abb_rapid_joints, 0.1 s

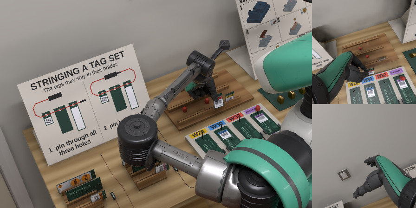R joints 95 83 -41 140 -128 75 -58, 457 -237 1324, 80 49 -34, 59 -75 31, 96, tips 15 -12 123, 21 106 124, 4 106 125, -13 107 122, -28 104 102. L joints 100 20 -92 101 79 -67 82, 435 -110 954, -38 -27 -89, -92 19 34, 0, tips 15 -39 124, 17 -50 125, 7 -44 66, -9 -41 59, -21 -40 53. Torso joints 237. Camera -266 766 1995, 54 -49 -69, -71 -70 -7
T_ROB_R: MoveAbsJ [95.2,82.9,-41.4,139.6,-127.6,74.8,-58.1], vmax, fine, tool0;
T_ROB_R: g_MoveTo 96.0;
T_ROB_R: Set_thumb [14.9,-12.0,123.1];
T_ROB_R: Set_index [21.1,105.6,124.2];
T_ROB_R: Set_middle [3.9,106.3,125.3];
T_ROB_R: Set_ring [-12.5,106.7,121.6];
T_ROB_R: Set_little [-28.1,104.4,102.2];
T_ROB_L: MoveAbsJ [100.0,20.3,-92.1,101.4,79.3,-67.2,81.9], vmax, fine, tool0;
T_ROB_L: g_MoveTo 0.0;
T_ROB_L: Set_thumb [15.2,-38.9,123.7];
T_ROB_L: Set_index [16.8,-50.4,125.3];
T_ROB_L: Set_middle [6.7,-44.0,65.9];
T_ROB_L: Set_ring [-9.4,-40.7,59.0];
T_ROB_L: Set_little [-21.0,-40.0,53.2];
Set_torso [236.9];

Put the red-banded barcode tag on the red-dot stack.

T_ROB_R: MoveAbsJ [95.2,82.9,-41.4,139.6,-127.5,74.8,-58.1], vmax, fine, tool0;
T_ROB_L: MoveAbsJ [100.4,15.2,-91.6,96.1,87.1,-74.4,82.9], vmax, fine, tool0;
T_ROB_L: g_MoveTo 0.3;
T_ROB_L: Set_thumb [16.1,-45.4,121.6];
T_ROB_L: Set_index [17.7,-44.3,122.6];
T_ROB_L: Set_middle [6.7,-45.0,64.2];
T_ROB_L: Set_ring [-10.4,-41.6,58.1];
T_ROB_L: Set_little [-20.7,-40.1,53.0];
